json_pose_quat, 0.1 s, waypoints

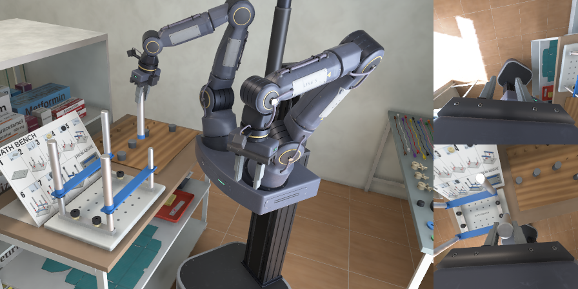R 337 -296 1123, 12 -21 -97, -87 -49 0, 28. L 296 339 1138, 0 0 -100, 43 -90 0, 42. Base. Camera 765 898 1618, -48 -74 -47, -86 51 8
{"right": {"position": [0.337, -0.296, 1.123], "rotation": [0.063, 0.857, -0.501, 0.106], "gripper": 0.028}, "left": {"position": [0.296, 0.339, 1.138], "rotation": [0.001, -0.975, -0.223, 0.000], "gripper": 0.042}, "base": [0.000, 0.000, 0.000]}

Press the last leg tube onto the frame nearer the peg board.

{"right": {"position": [0.328, -0.231, 1.139], "rotation": [0.055, 0.894, -0.431, 0.111], "gripper": 0.000}, "left": {"rotation": [0.002, -0.976, -0.216, 0.001]}}
